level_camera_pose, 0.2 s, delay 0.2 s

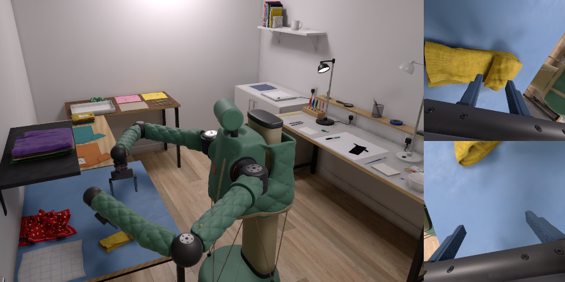R -465 960 1539, 11 95 -29, -94 1 -33, 110. L -431 972 1295, 35 88 33, 64 -48 59, 43. Base. Camera 1065, 0 40 92, 100 0 0
R384740635511595471406501467110 L392743574535588533564452559043 B500500500

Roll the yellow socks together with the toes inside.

L396744577522596519573471561047
